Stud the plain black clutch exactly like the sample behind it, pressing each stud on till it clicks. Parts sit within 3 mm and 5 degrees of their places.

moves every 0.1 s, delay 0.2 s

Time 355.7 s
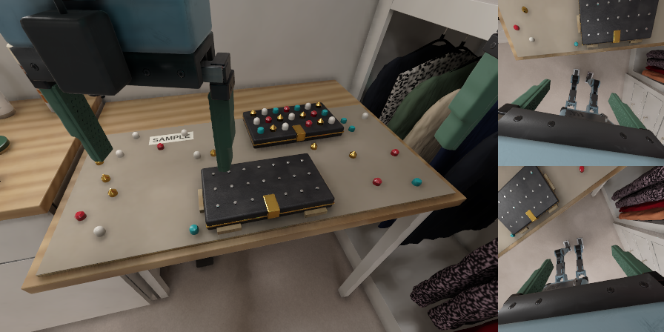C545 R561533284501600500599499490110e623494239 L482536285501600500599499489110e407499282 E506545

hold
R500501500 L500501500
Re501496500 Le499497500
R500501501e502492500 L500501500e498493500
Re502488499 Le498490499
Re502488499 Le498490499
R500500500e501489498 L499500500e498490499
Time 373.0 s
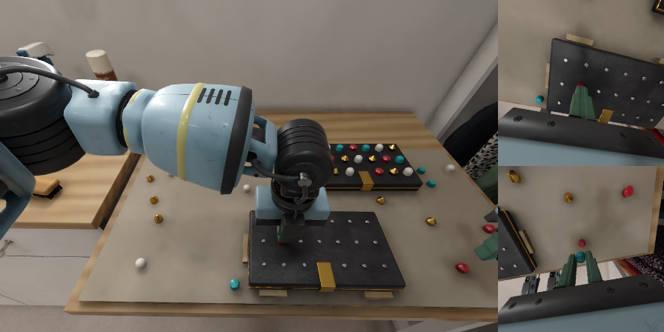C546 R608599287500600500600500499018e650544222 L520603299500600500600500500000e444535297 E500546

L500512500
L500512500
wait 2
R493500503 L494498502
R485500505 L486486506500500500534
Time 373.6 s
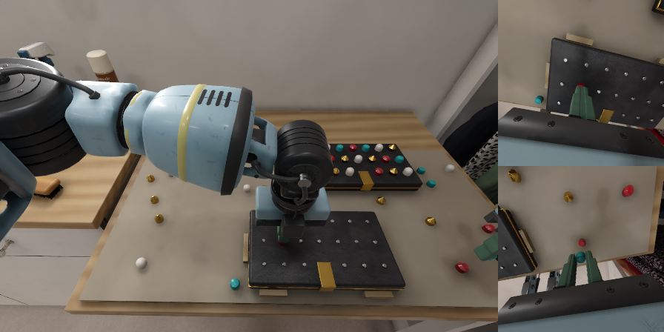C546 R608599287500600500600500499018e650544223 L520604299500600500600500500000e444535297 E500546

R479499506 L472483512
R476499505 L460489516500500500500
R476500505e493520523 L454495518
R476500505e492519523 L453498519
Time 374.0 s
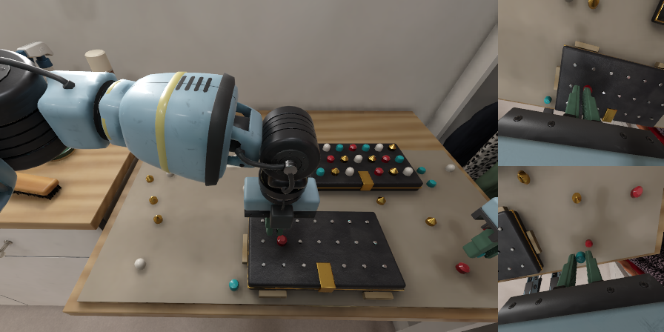C546 R602599288500600500600500499018e648550227 L513599301500600500600500500015e437532296 E500546

R477500505499499500500e491518524 L454500519
R477500505 L454500519
R476500505 L453500519e463499487
R476500505e488512524 L453500519e465499485
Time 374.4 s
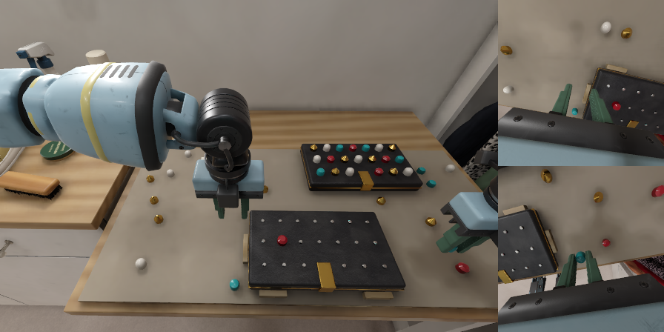C546 R592599291500600500600500499018e645559238 L493598309500600500600500500034e418532293 E500546

R477500506e489506523 L454500519e467502485
R477500506500500499500e489502523 L454501519e469503484
R477500505e489500522 L454501519e472503484
R477501505e489498521 L454502519e475503484
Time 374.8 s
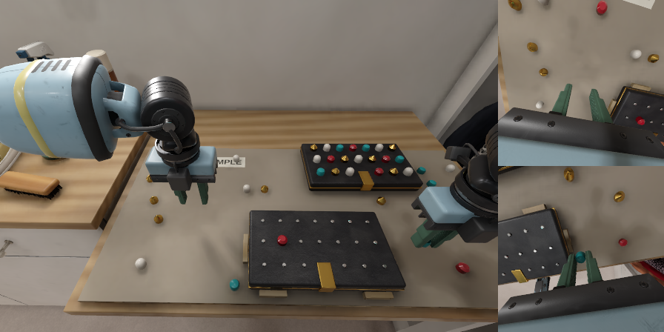C546 R581599293500600500600500499018e640564248 L472598318500600500600500500034e402533287 E500546

R478501505e490497520 L457506517
R480500504e490496518 L463510515
R485501503e492496513 L475515510
R490501503e495496509 L487515506
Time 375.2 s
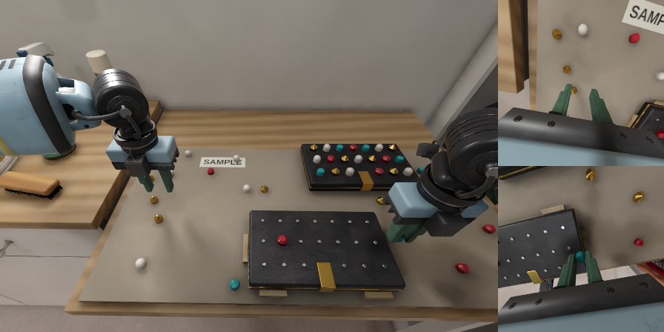C546 R571599295500600500600500499018e635563258 L451599326500600500600500500034e390534280 E500546

R495501501 L496510502
hold
R500500500 L500499500
hold
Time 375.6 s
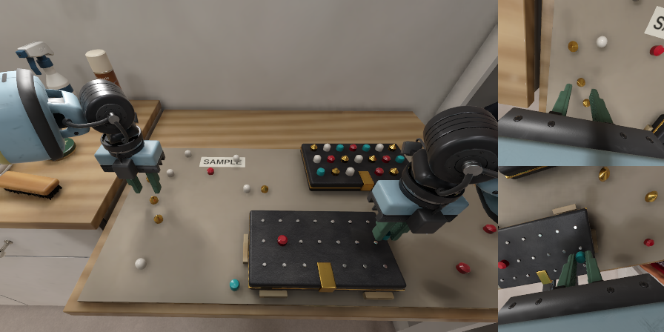C546 R566599296500600499600500499018e632562262 L444605328500600500600500500034e387537278 E500546

hold
hold
R500511501 L501509500
R500521501 L501518500
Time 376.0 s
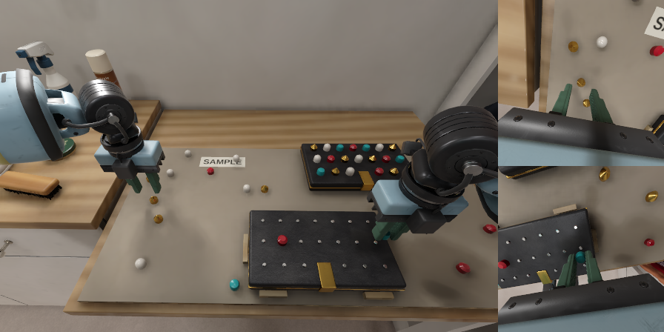C546 R566599296500600500600500499018e632562262 L444605328500600500600500500034e387537278 E500546

R500519501 L500521500
R500511501501500500500 L500519500
R500507500 L500514499
R500506500 L500509499
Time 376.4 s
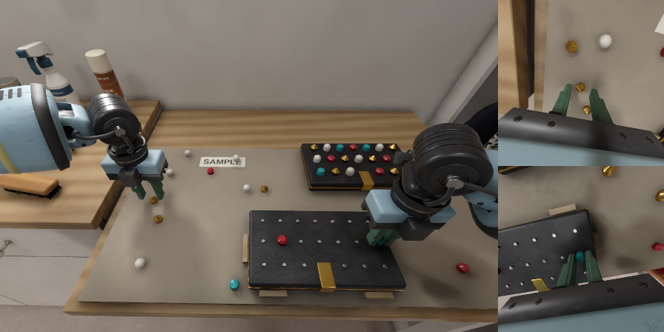C546 R566606297500600500600500499018e632565261 L444612329500600500600500500034e388540278 E500546

L500505500
R500501500
hold
hold
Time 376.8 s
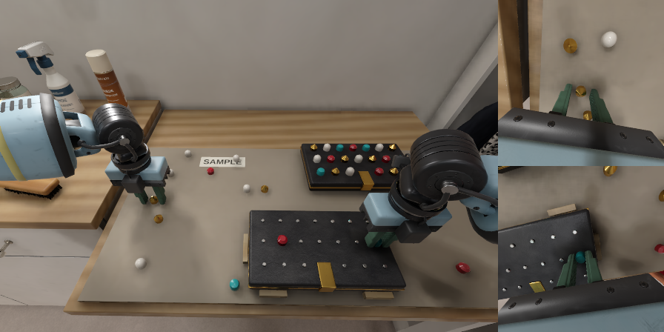C546 R566608297500600500600500500018e633565261 L444615328500600500600500500034e388542279 E500546

R500501500500500500510 L500500500500500500466
R500501500500500500507
R500501500
hold
R500496500 L500490500
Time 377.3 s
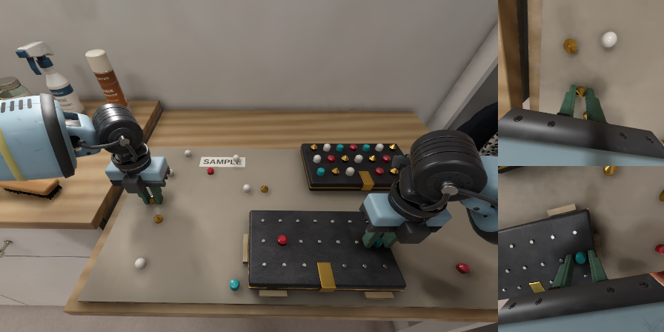C546 R566608297500600500600500499027e633565261 L444615328500600500600500500018e388542279 E500546

R500488500 L501473500
R500487501 L510462498e502481500
R500493500 L525463493e512479507
R500498500500500500475 L536473490
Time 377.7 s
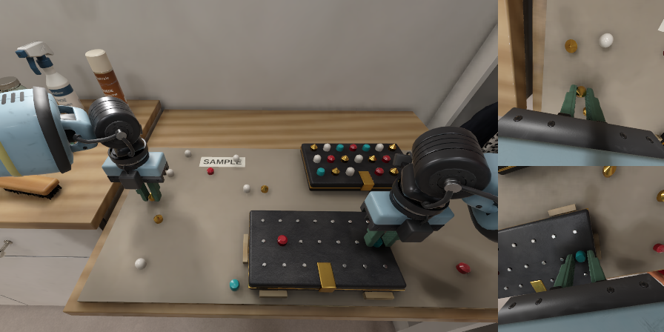C546 R566606297500600500600500499025e633565261 L444610328500600500600500500018e388540278 E500546

L542487488
R500502501 L539496489
R500504500 L530499491
R500504500 L519500494
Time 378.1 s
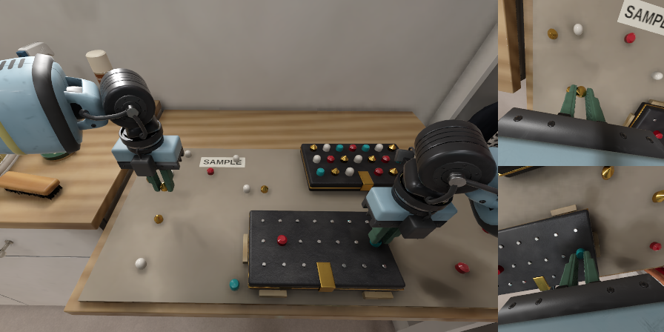C546 R566604297500600500600500500005e632564262 L458598325500600500600500500018e394534283 E500546

hold
R500503500499500500500 L502500500
hold
hold
